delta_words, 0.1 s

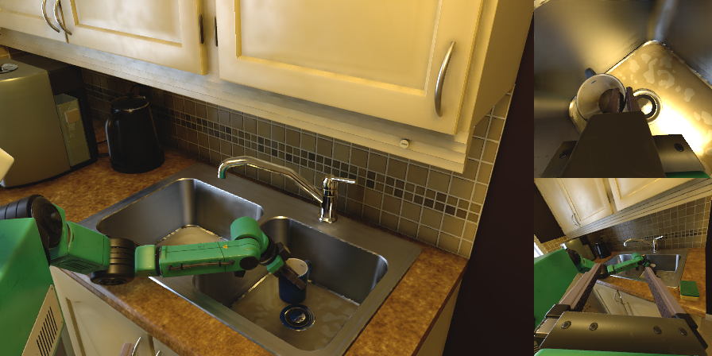R -109 418 336, -1 7 100, 93 38 -2, 80. L 81 811 916, 59 79 19, 29 1 -96, 11. Camera 886, 0 48 88, 100 0 0

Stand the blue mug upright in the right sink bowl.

R right 0 L down 2 away 1 tipaway 0 open 22
